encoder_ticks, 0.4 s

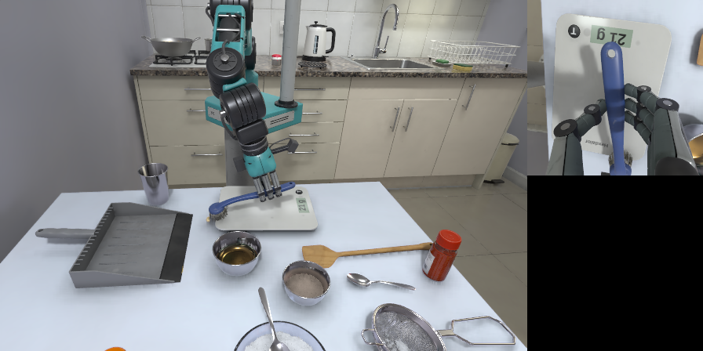R joints -46 62 69 -26 53 8, 352 480 79, -28 8 -96, 51 86 -7, 17, tips 0 -16 122, 19 16 123, 0 16 123, -19 14 123. Camera 793 888 465, -63 -60 -50, -71 71 3
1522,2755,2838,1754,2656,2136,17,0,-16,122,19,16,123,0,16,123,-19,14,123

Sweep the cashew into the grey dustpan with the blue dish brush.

1572,2789,2751,1722,2718,2128,2,0,0,115,19,8,121,0,7,120,-19,5,120
